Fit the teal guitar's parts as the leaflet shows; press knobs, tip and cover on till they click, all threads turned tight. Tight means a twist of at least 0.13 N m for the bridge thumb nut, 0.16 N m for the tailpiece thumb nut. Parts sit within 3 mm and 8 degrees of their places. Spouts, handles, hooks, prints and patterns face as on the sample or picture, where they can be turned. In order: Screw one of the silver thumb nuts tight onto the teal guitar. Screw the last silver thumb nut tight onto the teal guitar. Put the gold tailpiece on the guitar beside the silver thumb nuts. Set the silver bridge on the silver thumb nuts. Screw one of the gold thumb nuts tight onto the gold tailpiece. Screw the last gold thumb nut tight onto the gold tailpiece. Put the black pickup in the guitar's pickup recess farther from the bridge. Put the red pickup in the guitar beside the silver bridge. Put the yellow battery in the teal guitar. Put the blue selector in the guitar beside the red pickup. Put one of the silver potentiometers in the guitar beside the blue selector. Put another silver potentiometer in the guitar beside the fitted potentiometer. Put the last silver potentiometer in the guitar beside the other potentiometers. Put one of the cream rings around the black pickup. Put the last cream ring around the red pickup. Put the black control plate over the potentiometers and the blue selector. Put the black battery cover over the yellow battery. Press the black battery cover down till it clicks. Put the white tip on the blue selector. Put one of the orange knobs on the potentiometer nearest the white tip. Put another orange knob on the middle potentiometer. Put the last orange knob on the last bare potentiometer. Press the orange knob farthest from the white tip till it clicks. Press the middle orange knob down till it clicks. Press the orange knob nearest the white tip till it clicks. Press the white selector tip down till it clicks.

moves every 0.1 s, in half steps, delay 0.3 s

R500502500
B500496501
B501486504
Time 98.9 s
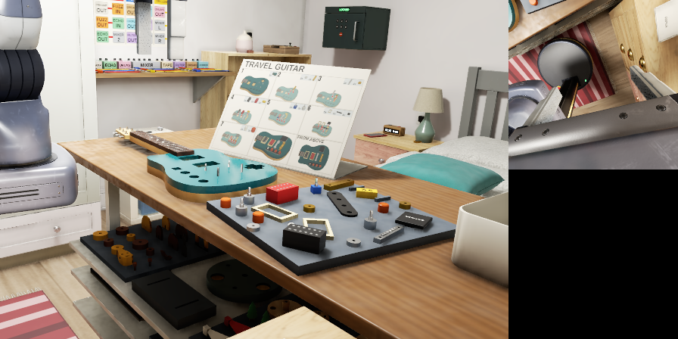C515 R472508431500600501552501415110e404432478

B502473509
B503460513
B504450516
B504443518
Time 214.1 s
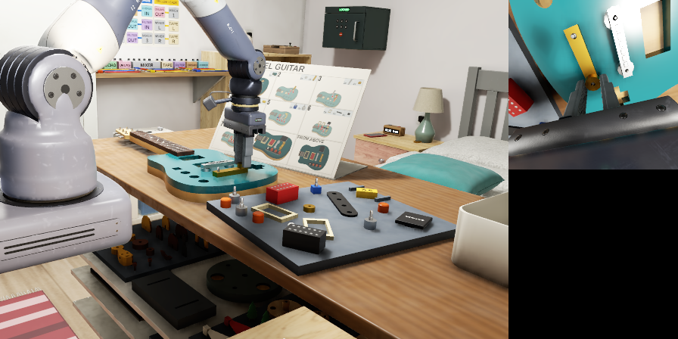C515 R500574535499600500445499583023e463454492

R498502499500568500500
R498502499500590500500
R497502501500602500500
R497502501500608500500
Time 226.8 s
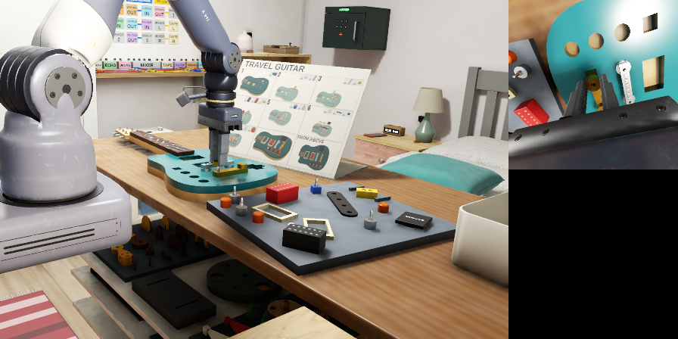C515 R487571524499600500440499580022e455446485

R497514501
hold
R497504501
hold
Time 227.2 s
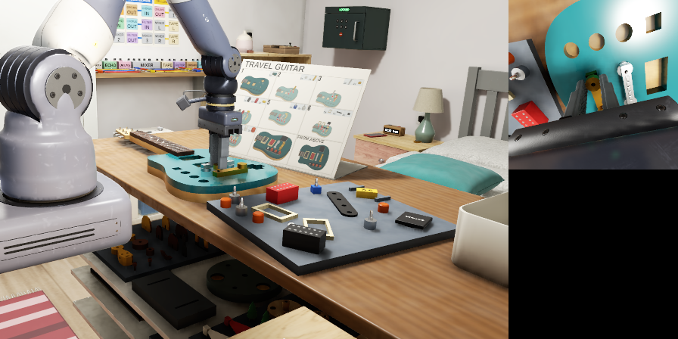C515 R487573524499600500440499580022e456447486

hold
R497502501500526500500
R496502503500558500500
R498502504500582500500
R498502504500598500500
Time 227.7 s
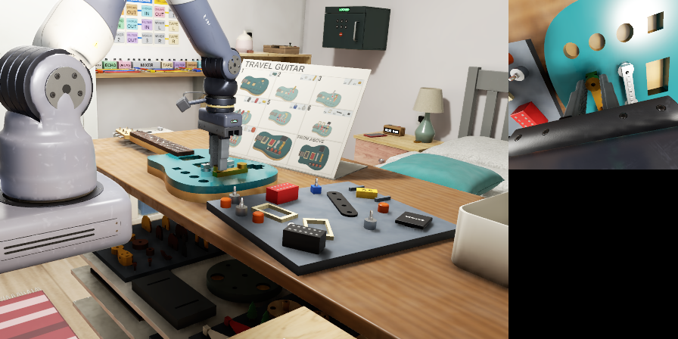C515 R487573524499600500442499582022e456447487

R499502502500606500500
R499502502500608500500
R499502502500608500500
R498502504500606500500
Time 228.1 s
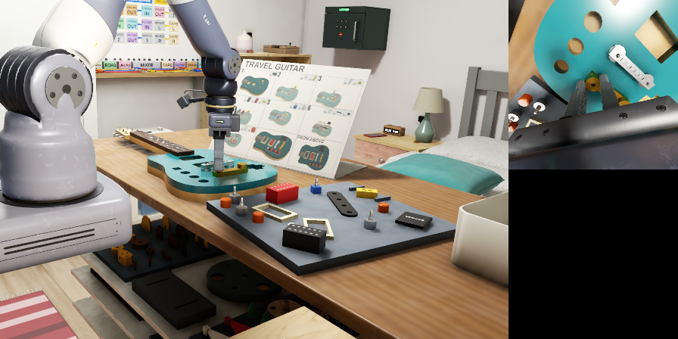C515 R487573524499600500504500600022e456447487

R498502504500606500500
R499502502500608500500
R499502502500608500500
R499502502500608500500
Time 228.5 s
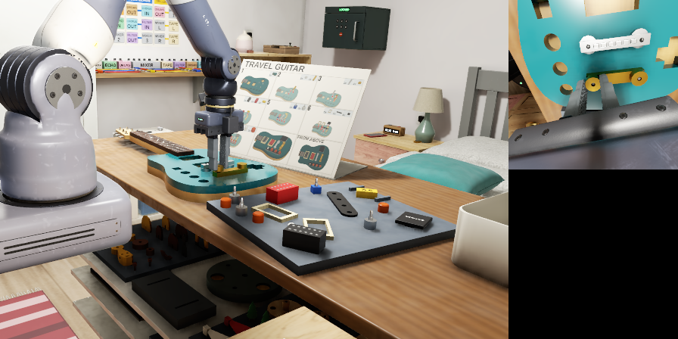C515 R487573524500600500575500566022e456447487

R499502502500608500500
R499502502500606500500
R499502502500606500500
R499502502500608500500
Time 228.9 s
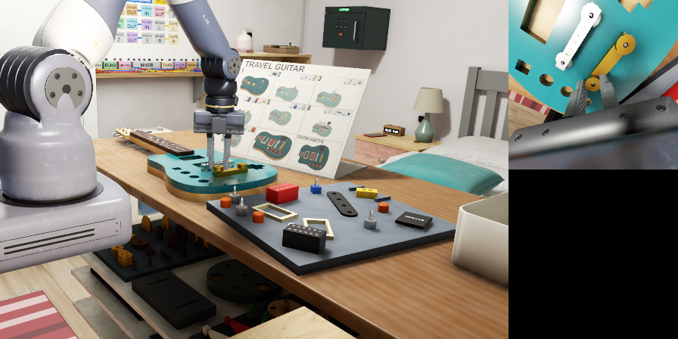C515 R487573524500600500600500490022e456447487

R499502502500606500500
R499502502500608500500
R499502502500606500500
R499502502500608500500
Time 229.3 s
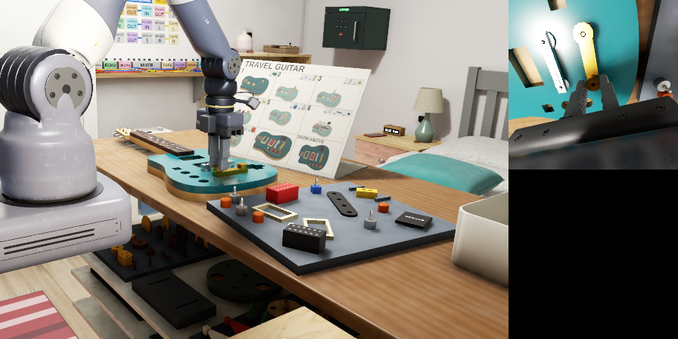C515 R487573524500600500561500421022e456447487

R499502502500608500500
R499502502500606500500
R499502502500608500500
R497502501500606500500
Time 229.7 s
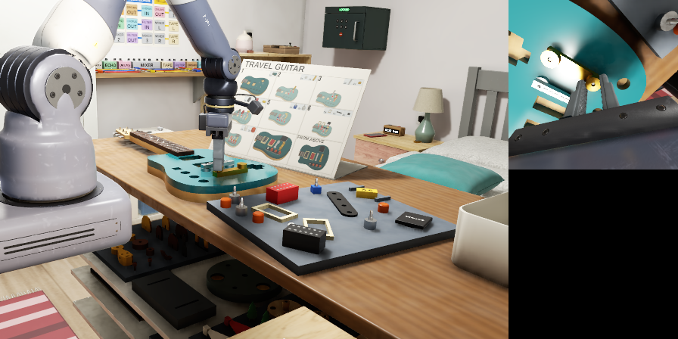C515 R487573524499600500485500401022e456447487

R497502501500608500500
R497502501500606500500
R497502501500608500500
R497502501500602500500
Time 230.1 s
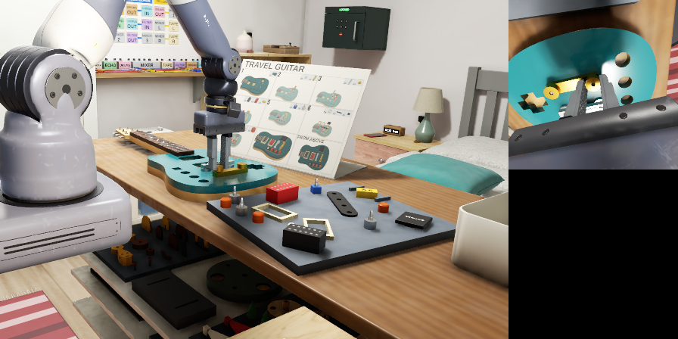C515 R487573524499600500418499443022e456447487

R497502501500588500500
R497502501500570500500
R497502501500538500500
hold
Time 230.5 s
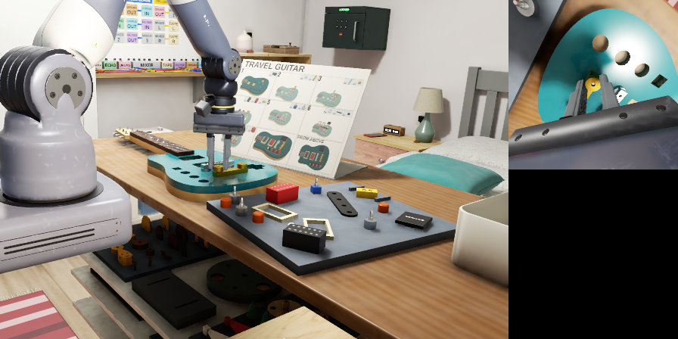C515 R487573524499600500402499518022e456447487

hold
R497502501500500500500
hold
R497502501500500500510
R497502501500500500509
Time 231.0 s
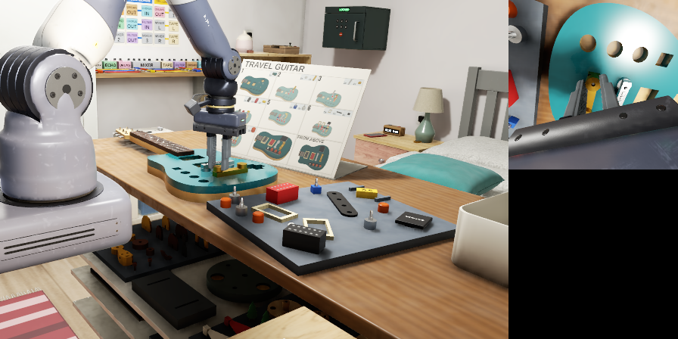C515 R487573524499600500409499541022e456447487

hold
R499502502
R499502502500486500500
R499500502500460500500
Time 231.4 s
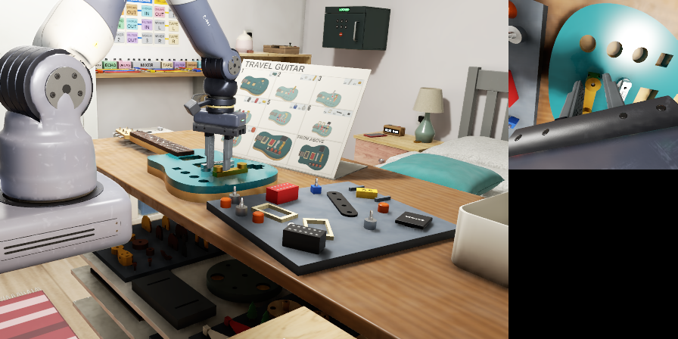C515 R487573524499600500409499541031e456447487

R499500502500432500500
R499500502501410498500
R497502501501398498500
R497502501500394500500
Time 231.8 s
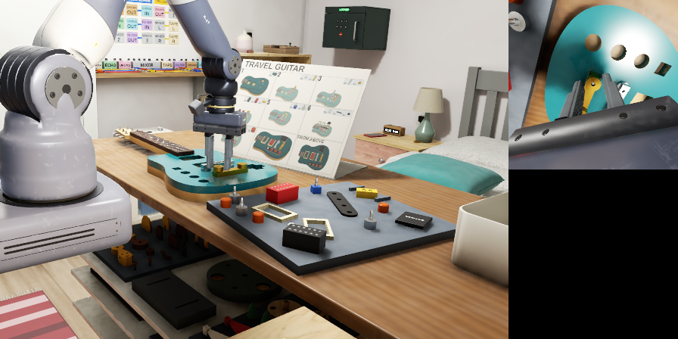C515 R487573524499600500402499521031e456447487

R497502501500394500500
R497502501500392500500
R497502501500392500500
R499502502500394500500
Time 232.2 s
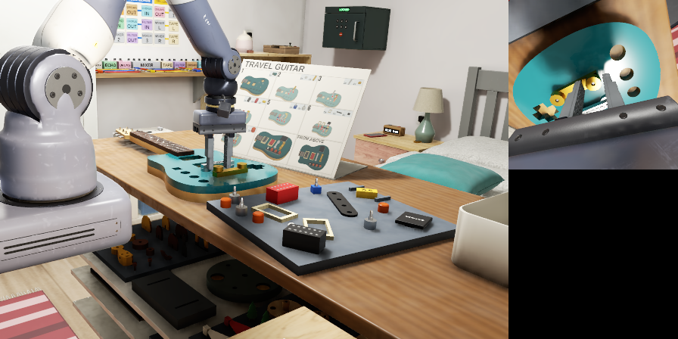C515 R487573524499600500415499448031e456447487

R499502502500394500500
R497502501501394498500
R497502501501394498500
R497502501498394499500
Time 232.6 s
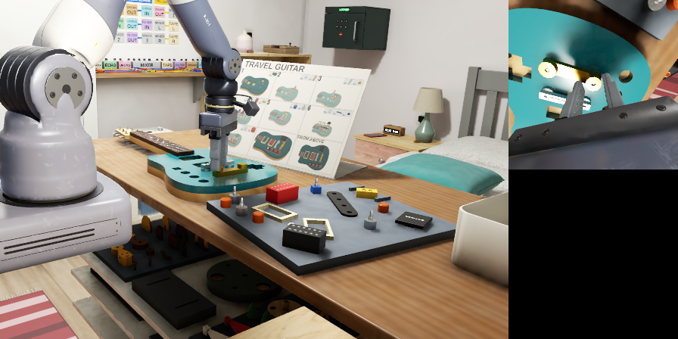C515 R487573524499600500480500402031e456447487

R499502502498394499500
R499502502500394500500
R497502501500394500500
R497502501500394500500
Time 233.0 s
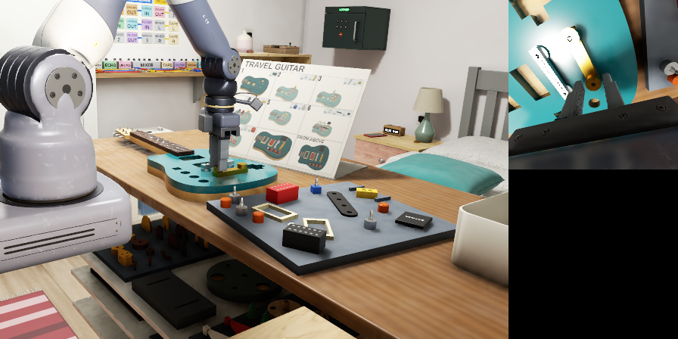C515 R487573524499600500557500418031e456447487

R497502501500394500500
R499502502500392500500
R499502502500396500500
R497500501500394500500
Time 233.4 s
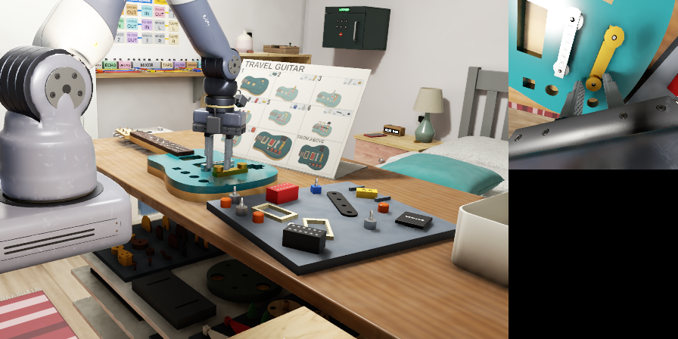C515 R487573524499600500599501485031e456447487

R497500501501394498500
R497502501501392498500
R499502502500392500500
R499502502500392500500
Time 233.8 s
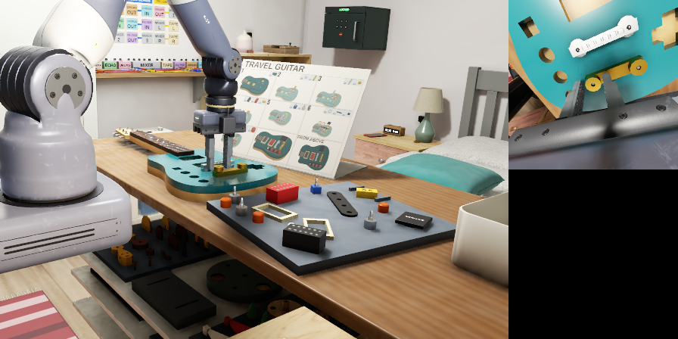C515 R487573524499600500579501561031e456447487

R497502501500396500500
R497502501501394498500
R497502501501402498500
R497502501500418500500
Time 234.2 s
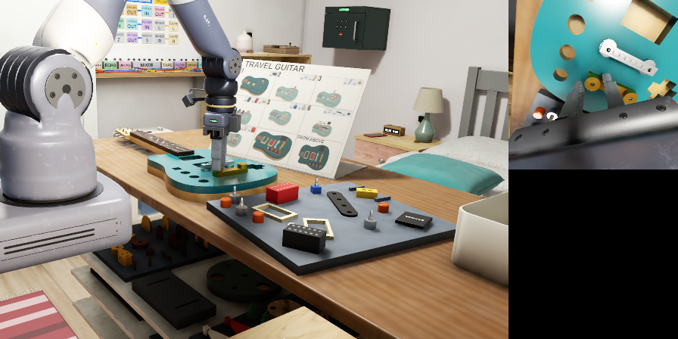C515 R487573524499600500510500599031e456447487

R499502502500446500500
R499502502500476500500
hold
hold
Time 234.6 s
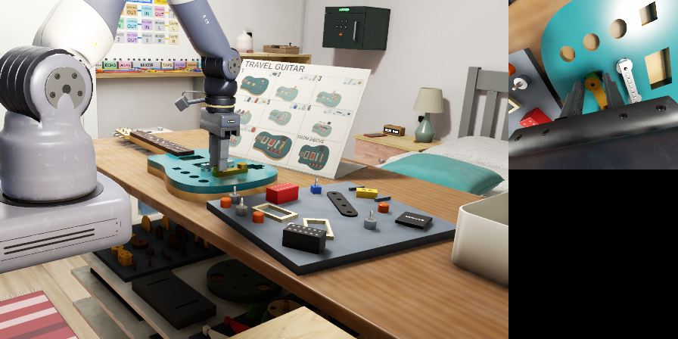C515 R487573524499600500446499584031e456447487

R497502501498502499481
hold
R497502501500500500500
hold
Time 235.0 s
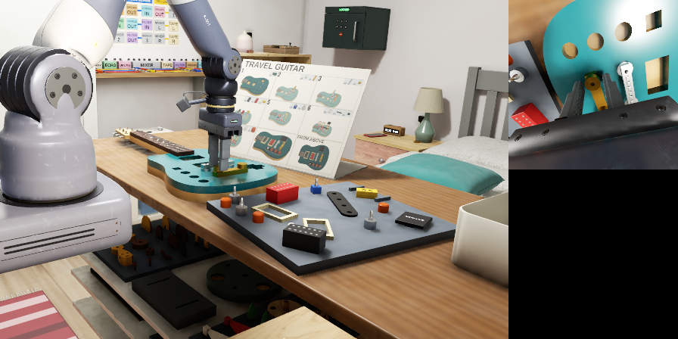C515 R487573524499600500442499581031e456447487

R499502502500504500500
R499502502501526498500
R499502502501554498500
R499502502500580500500
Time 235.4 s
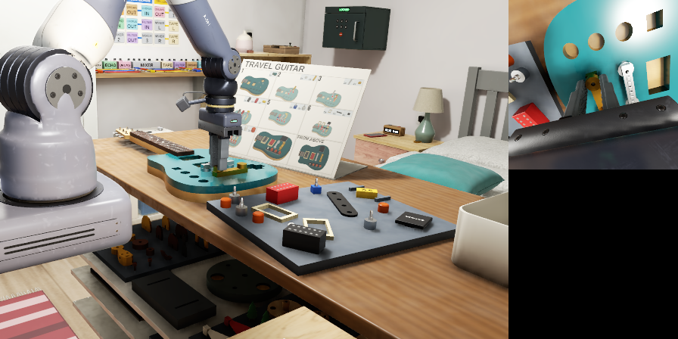C515 R487573524499600500442500582022e456447487

R499502502500598500500
R499502502500604500500
R499502502500608500500
R499502502500606500500
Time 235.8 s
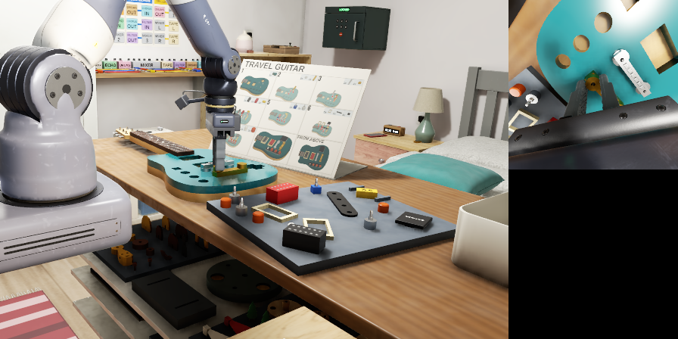C515 R487573524499600500486500599022e456447487

R499502502500608500500
R499502502500606500500
R499502502500608500500
R499502502500608500500
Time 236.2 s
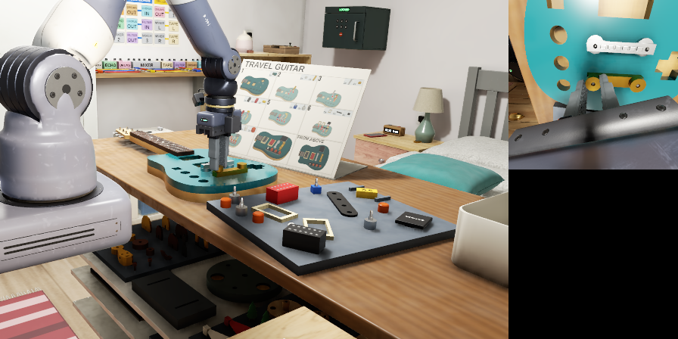C515 R487573524499600500562501578022e456447487

R499502502500606500500
R499502502500606500500
R499502502500608500500
R499502502500608500500
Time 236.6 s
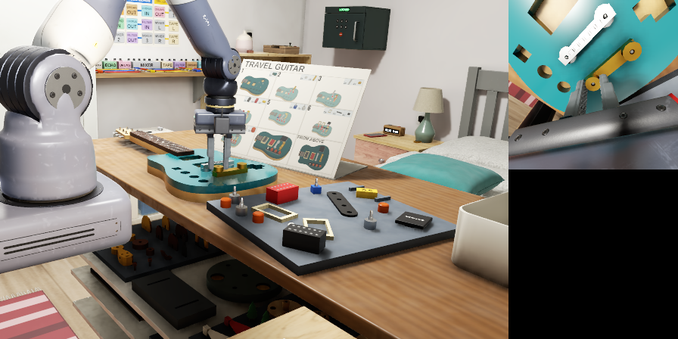C515 R487573524499600500600501509022e456447487

R499502502500606500500
R499502502500606500500
R499502502500608500500
R499502502500606500500
